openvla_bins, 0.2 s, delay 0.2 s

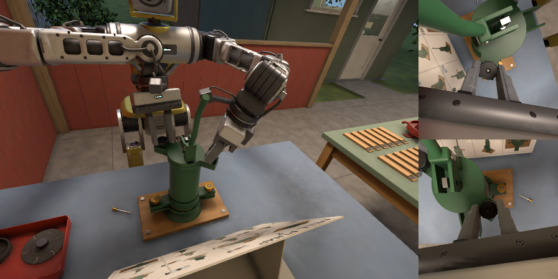R -120 -2 526, 8 95 29, -86 21 -46, 28. L 6 34 499, -46 66 59, 25 -55 80, 27. Base. Camera 570, 11 -80 -58

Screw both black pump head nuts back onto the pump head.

129 128 128 127 148 141 88 128 128 128 125 148 143 88 128 128 128
